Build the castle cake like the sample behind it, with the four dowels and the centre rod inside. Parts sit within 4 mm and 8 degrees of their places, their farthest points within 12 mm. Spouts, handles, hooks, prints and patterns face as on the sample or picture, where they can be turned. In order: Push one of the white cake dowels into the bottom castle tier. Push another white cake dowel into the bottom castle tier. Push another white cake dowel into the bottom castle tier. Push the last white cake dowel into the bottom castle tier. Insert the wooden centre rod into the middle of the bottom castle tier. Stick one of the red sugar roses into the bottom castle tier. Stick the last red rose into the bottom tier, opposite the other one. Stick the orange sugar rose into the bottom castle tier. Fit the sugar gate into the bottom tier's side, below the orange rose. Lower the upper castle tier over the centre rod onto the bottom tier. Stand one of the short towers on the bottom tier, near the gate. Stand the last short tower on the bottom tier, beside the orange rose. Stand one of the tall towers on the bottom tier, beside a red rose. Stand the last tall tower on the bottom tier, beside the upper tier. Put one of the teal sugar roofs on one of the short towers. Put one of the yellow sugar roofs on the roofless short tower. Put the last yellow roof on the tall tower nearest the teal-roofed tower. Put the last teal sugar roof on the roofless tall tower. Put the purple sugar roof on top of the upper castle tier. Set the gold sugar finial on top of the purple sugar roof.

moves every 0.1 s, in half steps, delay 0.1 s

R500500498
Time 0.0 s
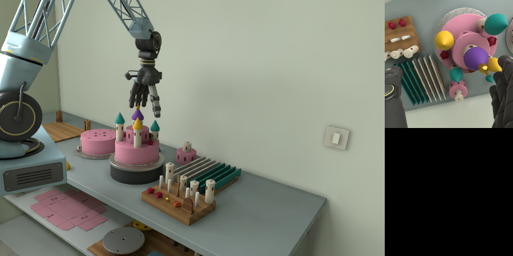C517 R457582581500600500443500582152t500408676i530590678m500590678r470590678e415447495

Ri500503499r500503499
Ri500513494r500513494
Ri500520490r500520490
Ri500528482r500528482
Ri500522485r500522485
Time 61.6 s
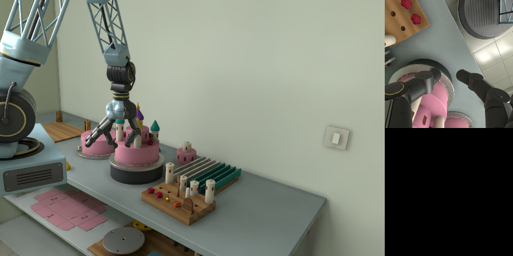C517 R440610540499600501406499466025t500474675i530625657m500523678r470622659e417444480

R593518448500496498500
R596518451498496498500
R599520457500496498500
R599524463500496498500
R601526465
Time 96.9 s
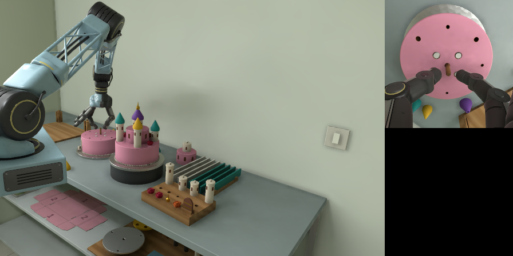C517 R386626652495600499403495476026t500474676i530620661m500524678r470624657e420498558

R499432447500498500500i500503497
R502438424i500503497
R507444409500498500500
R510450400498498498500i500503497
R512454399498498498500i500503497
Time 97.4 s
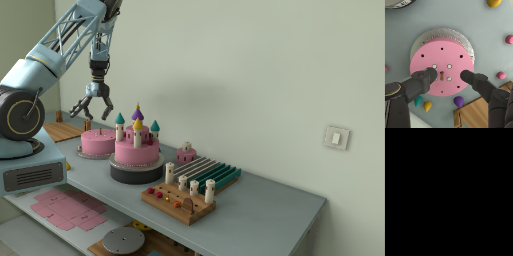C517 R387609634495600500403496474039t500468676i530618663m500530678r470625657e421480543

R516460399498496500500i500503497
R521462397498496500500i500504496
R527468396
R529474396498496498500i500506495
R536482397
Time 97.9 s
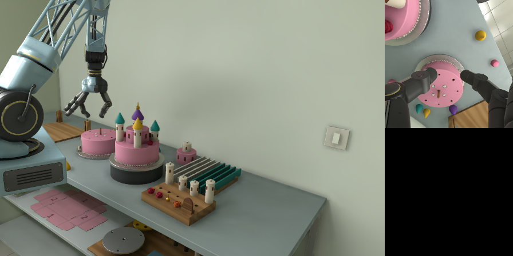C517 R394599604497600500404497471039t500468676i530616665m500530678r470625657e421458516

R542488397498496500500
R548496400498494500500i500505496
R551502401i500505496
R556510405498496498500i500505496
R561516410498496498500i500505496
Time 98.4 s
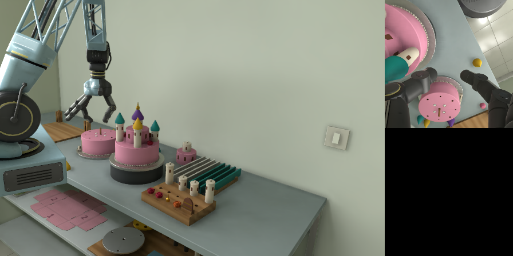C517 R407598577498600500406498467039t500468676i530622660m500530678r470625657e419448494

R566524415498496498500
R569528420498496498500
R572534424500496498500
R575540427500496498500i500502498
R576546433498496498500
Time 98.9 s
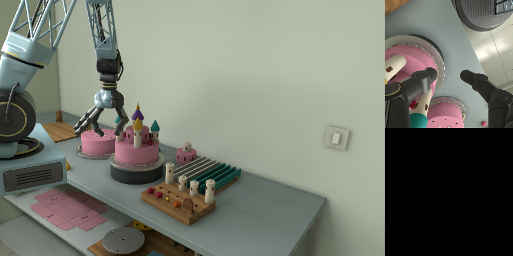C517 R425606555499600500407499463039t500468676i530623659m500530678r470625657e423446484

R575548439498496498500
R576552443
R576556445500498498500i500503497
R579560449500498498500
R578560455500498498500
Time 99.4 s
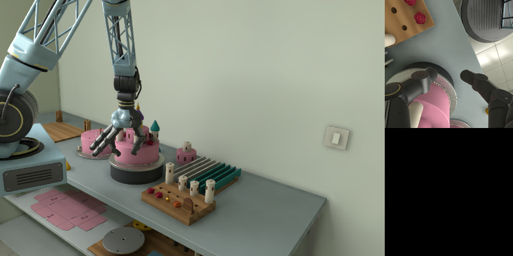C517 R446621540499600499408499461039t500468676i530623659m500530678r470625657e438453482

R579562459502498498500
R578564461502498498500
R573564466500498498500
R564558472
R541546483
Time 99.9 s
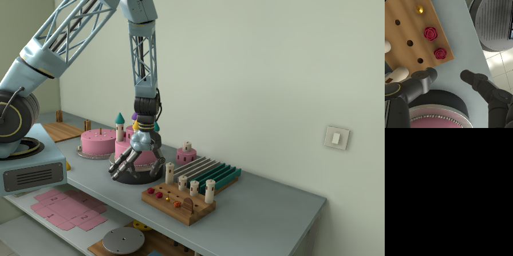C517 R464637531499600500409499459039t500468676i530622659m500530678r470625657e452462482

R521530494
R506514499
R500504500
hold
hold
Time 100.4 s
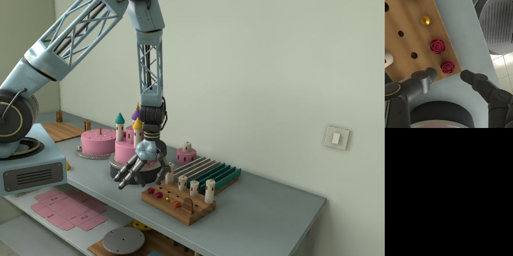C517 R469643529499600500409499459039t500468676i530622659m500530678r470625657e458467485

hold
hold
R500500500
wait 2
R500508498
R500516498
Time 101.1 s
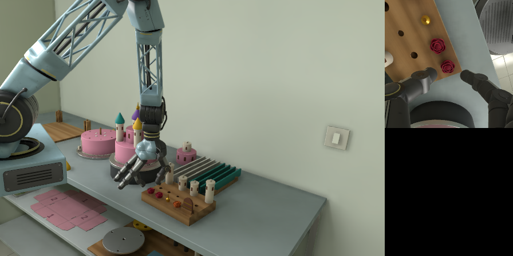C517 R468643529500600500409500459039t500468676i530622659m500530678r470625657e457467486

R500524500
R500530502t500502500i500502498m500499500
R500526500t500502499m500497499r500499501
R500518500t500506499i500500499m500491498r500496504
R500508500t500501500i500503497m500500501r500499500
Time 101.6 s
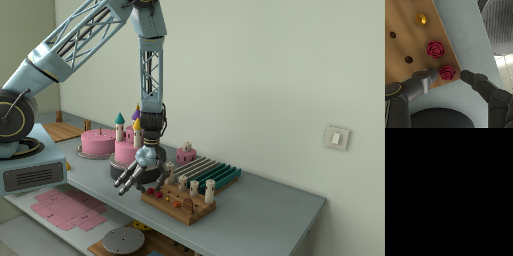C517 R468649529499600500409499459036t500469676i530621660m500528677r470625657e460471491

R500502500t500504499i500503498m500496499r500499501
Rt500499500i500505496m500503501r500502498
Rt500500501i500504496m500499500
Rt500503501m500497501r500501499
hold
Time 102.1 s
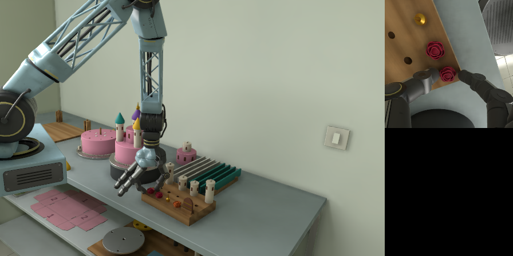C517 R468650529500600500409500459031t500471675i530623658m500526678r470624657e460471492

Rt500505500i500501499m500496500
Rt500506500m500495500
Rt500502500m500499500
Rt500509497i500497503m500488496r500497503
R500502498500498500500t500516494i500493506m500477490r500493506
Rt500518493m500474489
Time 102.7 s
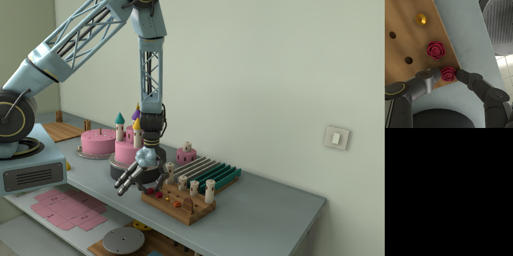C517 R469650529500600500409500459024t500474676i530624657m500521678r470624657e460471492

R500502500500500500500i500492506m500476490r500492506
Ri500492506r500492506
Rt500516494i500492506m500477491r500492506
Ri500492505r500492505
R500498500i500492505r500492505
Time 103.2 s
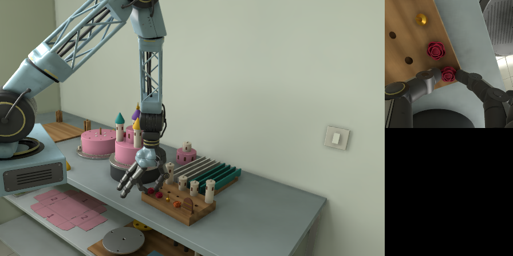C517 R469650529500600500409500459021t500476676i530612667m500520677r470613667e459471493

R500488500i500492505r500492505
R500474500i500492505m500478491r500492505
R498456498i500492504r500493504
R494442499
R477442507500504500500
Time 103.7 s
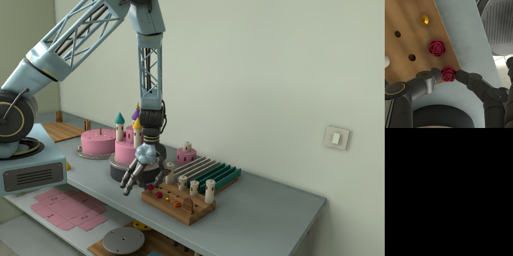C517 R468643529500600500409500459021t500476676i530599675m500520677r470600674e456465485

R452450514500508500500i500496501r500498501
R428460527500512500500
R409468535500514500500
R404476539500518502500
R405480544500522502500
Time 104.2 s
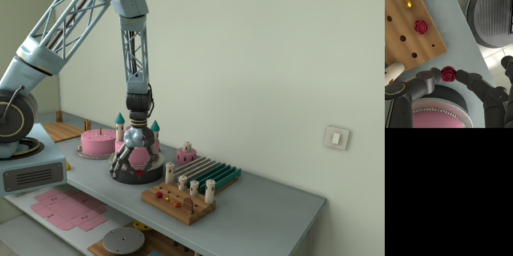C517 R451631535501600500405501468021t500476676i530594676m500520677r470598675e440456489

R406484550498524500500
R407486554498524500500e441488551
R410488560500526502500e445492548
R415488565500528502500
R421488570500530502500
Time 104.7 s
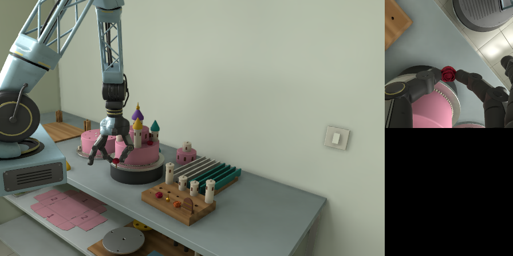C517 R426627550501600499400501491021t500476676i530594676m500520677r470598675e424453502

R424490575500532502500
R429492580500532500500
R436492583500532500500
R441494588500532502500
R447494591500532502500
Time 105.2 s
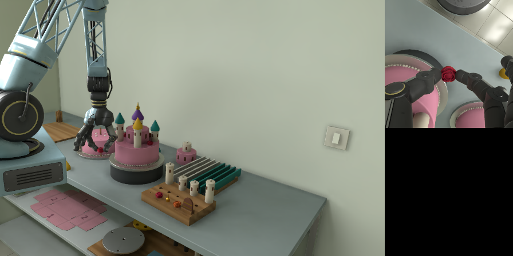C517 R407624571501600498402501522021t500476676i530594676m500520677r470598675e414455516

R453494596500532502500
R458494601502530500500
R466496601502528500500
R472496602500526500500
R479496605500524502500
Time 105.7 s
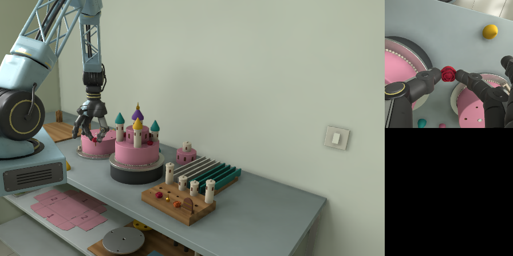C517 R396623595500600498411501546021t500476676i530594676m500520677r470598675e409461528

R481496606502522502500
R487496605502520500500
R493496602502518500500
R496496589502514500500
R498498568502510500500
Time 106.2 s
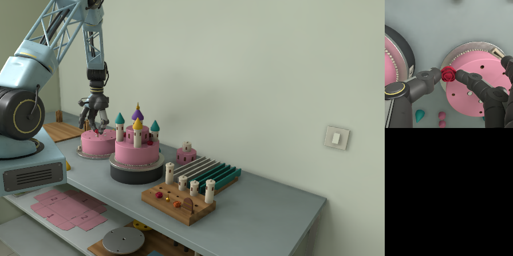C517 R392622623499600497423501564021t500476676i530594676m500520677r470598675e406473542

R500504539
R501512516502502500500
R501520506
R500524500
R502516498
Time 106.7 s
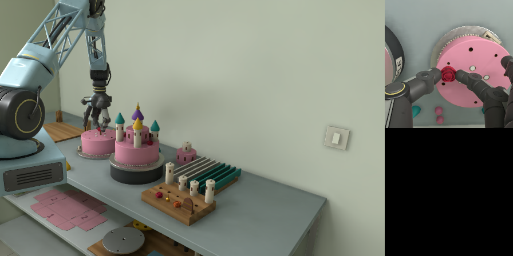C517 R391625634499600498426501568021t500476676i530594676m500520677r470598675e405480549

hold
hold
hold
R500504502
R500510502502500502500
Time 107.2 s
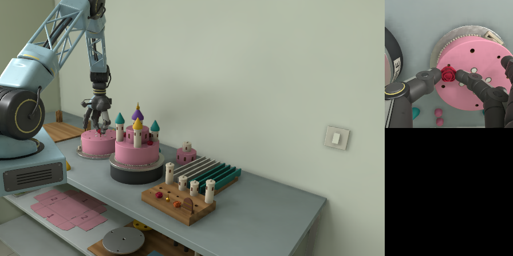C517 R391627633499600498426501567021t500476676i530594676m500520677r470598675e405480549

R500512502
R502512500
R500512500
R500514500
hold
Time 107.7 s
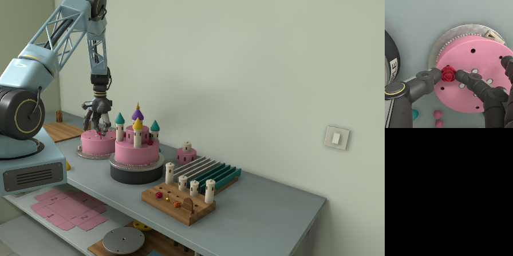C517 R392630634499600499426500567021t500476675i530594676m500520677r470598675e406482551

hold
R500500498
hold
R500502500
R500510500
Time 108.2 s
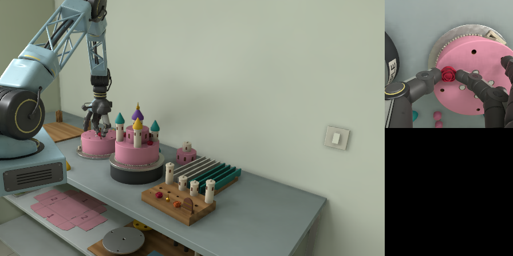C517 R392631634499600499426500567021t500476675i530594676m500520677r470598675e406482551

R500520500
R500524500
R500524500
hold
R500506500
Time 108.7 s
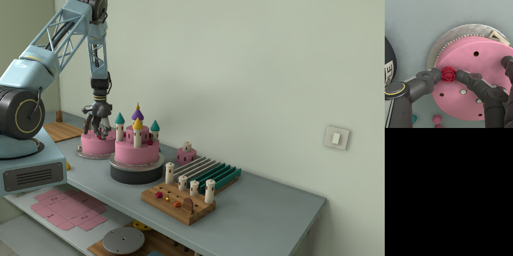C517 R392635634499600499426500567021t500476675i530594676m500520677r470598675e406484553

Rm500476490r500499500
hold
Rt500512496m500481493
Rt500504499m500493498r500501500
Rt500499500m500501500
hold
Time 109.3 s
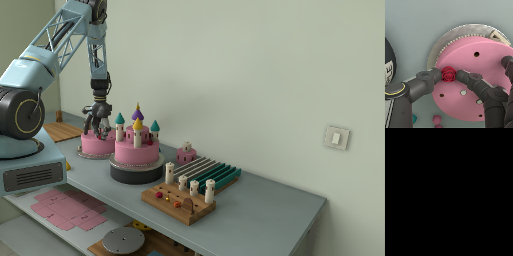C517 R392635634499600499426500567023t500476675i530594676m500522678r470598675e405484553

Rt500499500
Rt500498500m500501500
Rt500496500i500504498m500503500r500503498
R500506498t500491501i500512494m500508500r500511494
Rt500489501i500516491m500510500r500515491
Rt500488502i500521488m500510501r500516490
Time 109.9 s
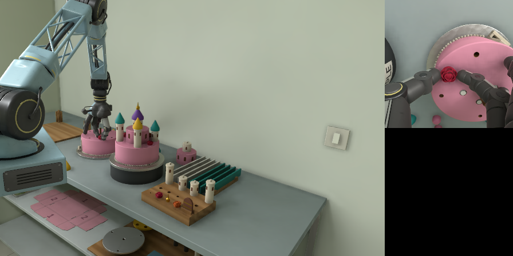C517 R391635634499600499426500567030t500473674i530601673m500526677r470604672e406484553

R502504500t500492501i500515491m500508501r500512491
R502490500t500500501i500511492m500508502r500510492
R500476498t500503500i500507494m500507502
R501454494i500506495m500501501
R500438482500502500500m500497500r500505496
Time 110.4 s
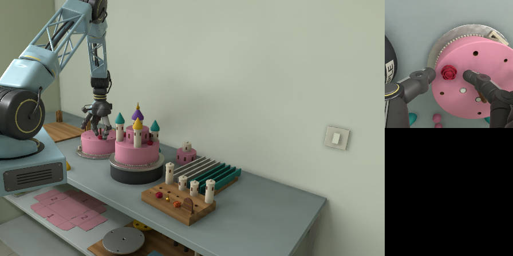C517 R392632634499600499426499567046t500466676i530621660m500535678r470618663e406483552

R503432456500504500500i500502498m500495500r500505496
R506434429498504500500r500505496
R510438410498506500500r500504496
R514444403500506500500
R516450401500508500500
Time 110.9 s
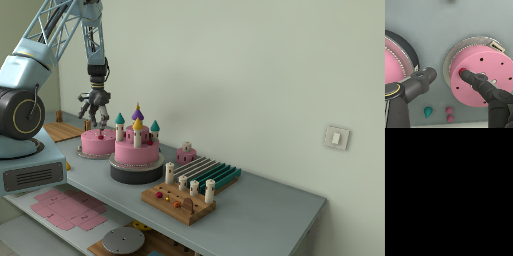C517 R393615618499600500429499570040t500467676i530624657m500530678r470623659e405468537

R520452400498508500500
R526454401496508501500
R530456402498510500500
R534460401498512500500
R539460402498512498500
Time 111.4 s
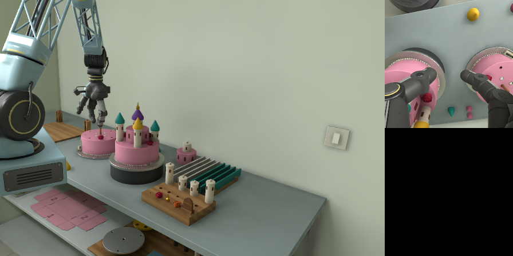C517 R400603591499600501435499576040t500467676i530625657m500530678r470624657e403451512

R545462405498512498500
R552464405498512500500
R556468408498512500500
R561470412498512500500
R566472415498512500500
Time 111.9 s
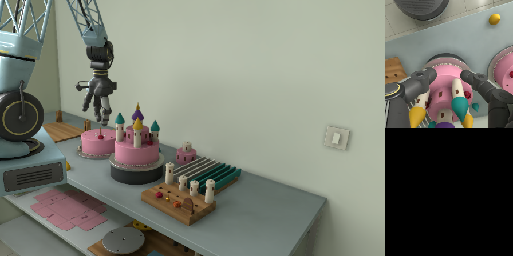C517 R413593566499600501444499583040t500467676i530625657m500530678r470624657e398441488

R571474418498514498500
R578478422498514498500
R583484427498512498500
R588496431498512498500
R590508434498512498500
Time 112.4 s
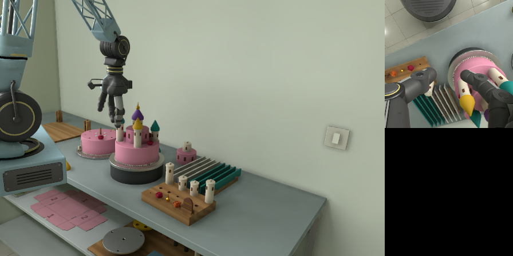C517 R433587544499600501454499589040t500467676i530625657m500530678r470624657e392437473

R592522442498510498500
R591536448498510498500
R587554455498508498500
R582566462500506498500
R573578470500506498500
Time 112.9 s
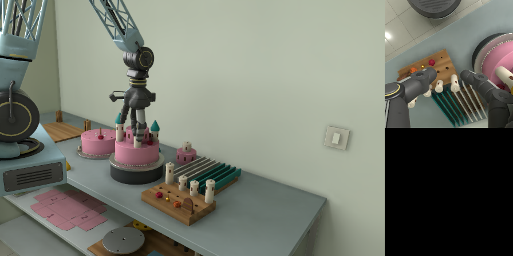C517 R457597530499600500462500593040t500467676i530625657m500530678r470624657e402439475

R564588474500506498500
R553598481e593542554
R546602484500502498500e593548556
R542604487e593554554
R539602490502502498500
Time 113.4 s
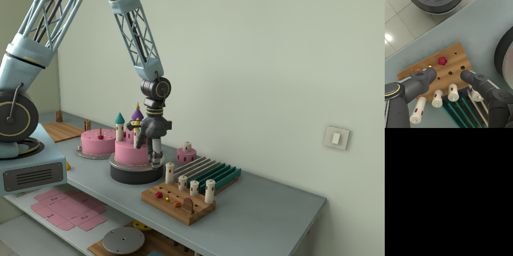C517 R473624523499600500466500594040t500467676i530625657m500530678r470624657e432452490

R529592492
R518578496
R508558500
R502538502
R500518500
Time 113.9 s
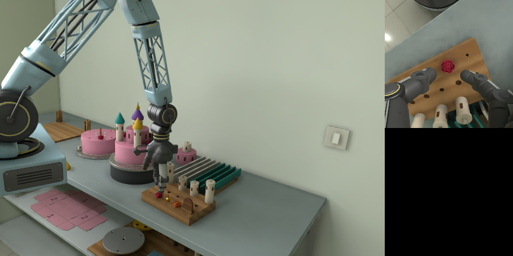C517 R478643522499600500467500594040t500467676i530625657m500530678r470624657e448464498

hold
hold
hold
R500506500
R500514500
R500524502
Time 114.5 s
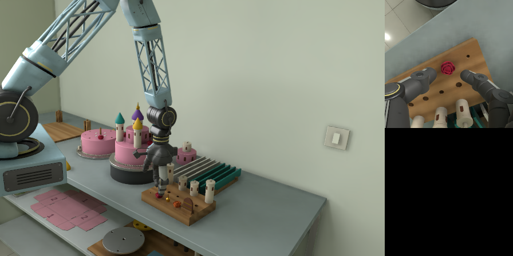C517 R478644522500600500467500594040t500467676i530625657m500530678r470624657e449465499

R500528502t500502500m500498500
R500524500m500497499
R500516500t500506499i500496503m500491498r500496503
R500508500t500501500i500500501m500499500r500501500
Rt500504499i500499501m500495499r500499501
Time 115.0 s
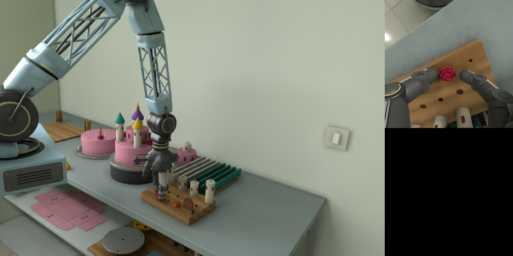C517 R478650522500600500467500594032t500470676i530623658m500525677r470623658e453469502

Rt500500501i500502498m500503501r500502498
Rt500501500m500500501
Rt500504500m500497501
Rt500505500
Rm500495500
Rt500505500m500495500
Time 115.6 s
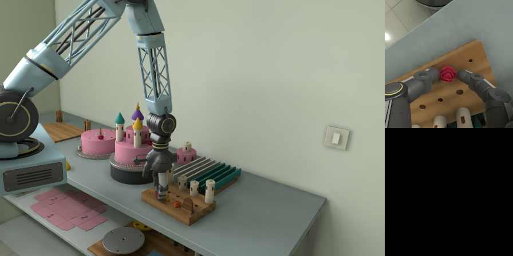C517 R478650522500600500467500594027t500473676i530624657m500523678r470624657e452469502

Rt500505500
Rt500504499i500500501m500494498r500499501
Rt500512496i500497503m500483493r500497503
Rt500518493i500493506m500474488r500494505
Rt500516494i500491507m500478491r500492506
Rt500516494i500491507r500492506
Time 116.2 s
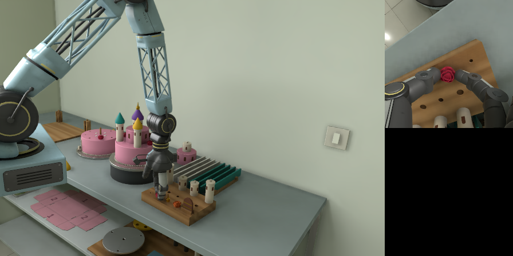C517 R478650522500600500467500594022t500474676i530620661m500519677r470622659e452469502

Ri500495504r500492506
Ri500497502r500492505
R500498500m500478491r500492505
R500488500i500499500r500492505
R500472500i500498501r500493504
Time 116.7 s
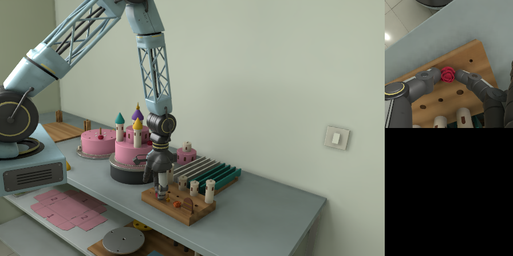C517 R478650522500600500467500594021t500475676i530608670m500519677r470610667e452469502

R500446500i500496503r500494504
R498424500i500494503r500494504
R498410500i500496502r500494503
R494406501i500500499r500493504
R482402510498496500500i500497501r500494503
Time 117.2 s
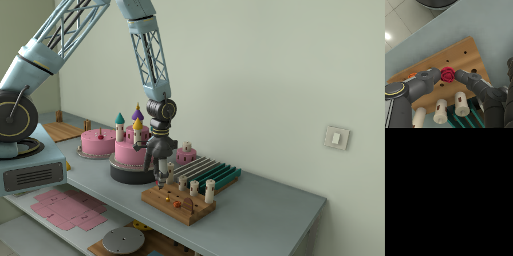C517 R478634522500600500467500594021t500475676i530602673m500519677r470600673e442458493

R467400517498492500500i500495502
R456402526500490500500i500494503e405450465
R451406529500490500500i500494503
R442414535498486502500
R435424540498482502500
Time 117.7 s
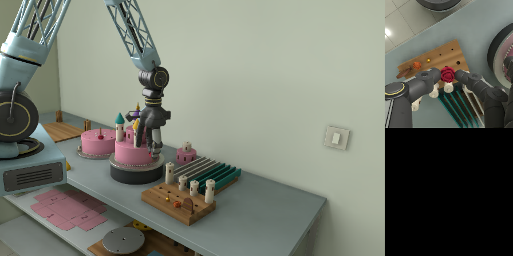C517 R469608527501600501460500592021t500475676i530597675m500519677r470595676e417444482

R426436548498478502500
R419450554498474502500
R415464563500470500500
R414476567500468500500
R414486569498466502500
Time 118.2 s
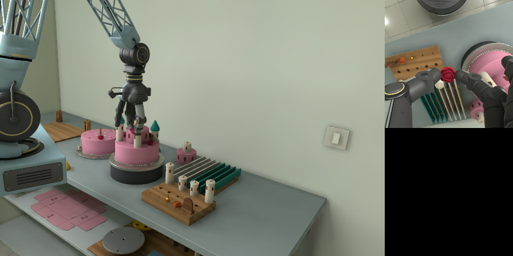C517 R449592541501600500441501581021t500475676i530595676m500519677r470595676e400439476

R417494573498464502500
R422500576500462502500
R426506577500462502500
R430510576500462502500
R434514577502462502500
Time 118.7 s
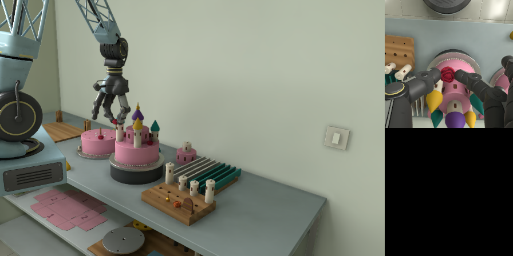C517 R426590560501600499418502557021t500475676i530595676m500519677r470595676e399440483

R438516574502462502500
R442518575500462500500
R445522579500462500500
R447524581500462502500
R449524580502462502500
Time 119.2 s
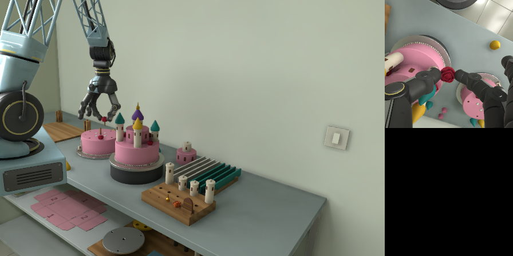C517 R410595581501600498403502524021t500475676i530595676m500519677r470595676e404445498

R454524581502462500500
R455524585502462500500
R457524589502462500500
R460526592502462500500
R460526594502462500500
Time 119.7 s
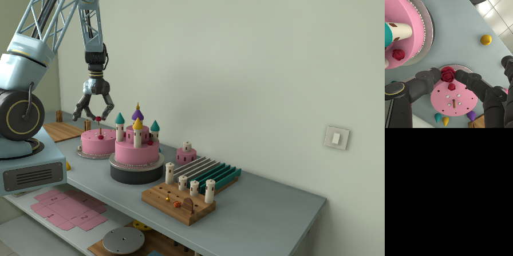C517 R397601604502600499401501488021t500475676i530595676m500519677r470595676e409455518

R464528600502464500500e504558579
R468528601502464500500e502562577
R470530602502464500500e502566577
R474530601502466500500e501570575
R477530603502470500500e499576572
